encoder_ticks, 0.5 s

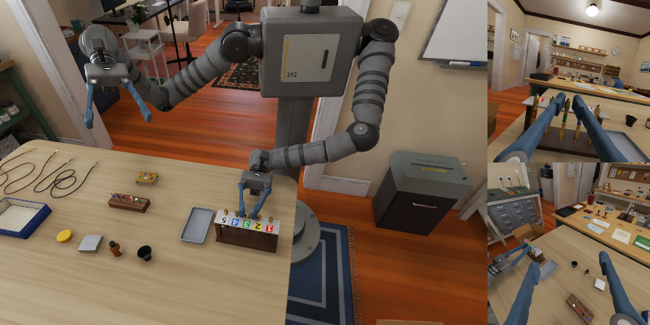R joints -3 51 59 115 -127 115 -73, 421 -537 335, 80 36 -49, 51 -83 22, 124. L joints 60 -11 -115 79 4 -114 -30, 544 -214 104, 97 -21 12, -21 -98 2, 15. Camera 980 -221 692, -74 0 -68, 1 100 -1
2015,2631,2716,3354,608,3351,1216,124,2736,1919,737,2951,2091,757,1708,15

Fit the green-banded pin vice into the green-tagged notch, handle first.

2015,2631,2716,3354,608,3351,1216,124,2735,1966,828,3160,2203,653,1608,55
